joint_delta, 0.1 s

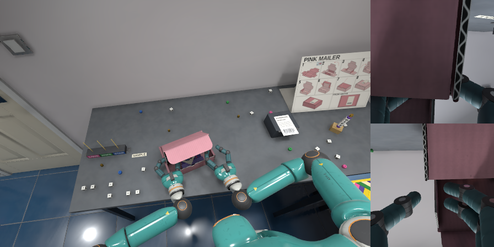R joints 52 42 -85 122 -38 -93 9, 472 -109 99, 99 0 -12, -1 100 -2, 30, tips 0 -24 145, 12 23 146, -12 23 147. L joints 48 40 -75 113 -37 -82 6, 523 104 92, 99 0 -13, 1 100 1, 0, tips 0 9 129, 12 -5 130, -12 -6 130. Torso joints 478. Base. Camera 166 102 848, 54 -16 -83, -35 -93 -5

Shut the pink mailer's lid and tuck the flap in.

R487507486544488436465501t500500499i500500501m500500500 L500499500498498501502501t500485490i500512492m500514489 B500500500
